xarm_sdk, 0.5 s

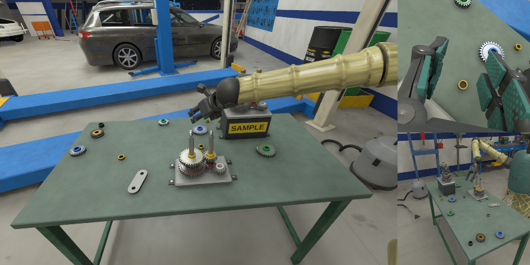R 767 -144 219, 68 28 -68, 37 -93 -1, 48. Base. Head -11 35. Camera 136 -18 583, 80 -16 -58, -20 -98 0
arm.set_servo_cartesian([766.5, -143.8, 218.7, -179.5, -47.5, 21.6])
arm.set_gripper_position(368)
base.move(0.0, 0.0, 0.0)
head.move(-11.3, 35.2)

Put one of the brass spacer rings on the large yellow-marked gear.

arm.set_servo_cartesian([802.6, -159.7, 112.1, -179.1, -48.1, 38.7])
base.move(0.0, 0.1, 0.0)
